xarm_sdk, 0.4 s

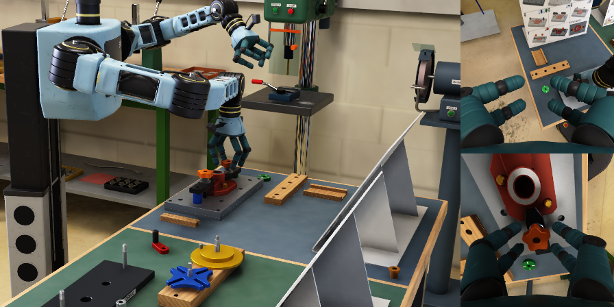R 427 58 85, 0 0 -100, -82 58 0, 42, tips 18 -29 131, 19 29 131, -19 29 131, -19 -29 131. L 510 237 331, 56 -49 -67, -65 -76 0, 29, tips 19 23 109, 19 -23 109, -19 -23 109, -19 22 109. Base. Camera 511 -1755 655, -4 96 -29, 100 5 3
right.set_servo_cartesian([426.8, 58.2, 84.9, -179.8, -0.2, -125.1])
right.set_gripper_position(318)
right.move_thumb(18.4, -29.5, 130.7)
right.move_index(18.6, 28.5, 130.9)
right.move_middle(-18.6, 28.6, 130.9)
right.move_ring(-18.6, -29.1, 131.1)
left.set_servo_cartesian([510.0, 237.5, 331.5, 179.9, -48.0, -40.8])
left.set_gripper_position(222)
left.move_thumb(18.5, 22.7, 108.9)
left.move_index(18.6, -22.7, 109.2)
left.move_middle(-18.6, -22.9, 108.7)
left.move_ring(-18.6, 22.4, 109.0)
base.move(0.0, 0.0, 0.0)

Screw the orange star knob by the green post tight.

right.set_servo_cartesian([427.3, 58.7, 85.2, -179.9, -0.2, -66.5])
right.move_thumb(18.8, -29.6, 131.1)
right.move_index(18.6, 29.4, 130.5)
right.move_middle(-18.6, 28.7, 130.8)
right.move_ring(-18.6, -28.4, 131.0)
left.set_servo_cartesian([509.9, 237.3, 331.5, 179.9, -48.0, -40.8])
left.set_gripper_position(221)
left.move_thumb(18.5, 22.1, 108.8)
left.move_index(18.6, -22.9, 109.3)
left.move_middle(-18.6, -23.0, 108.6)
left.move_ring(-18.6, 22.5, 108.9)
base.move(0.1, -0.2, 0.0)
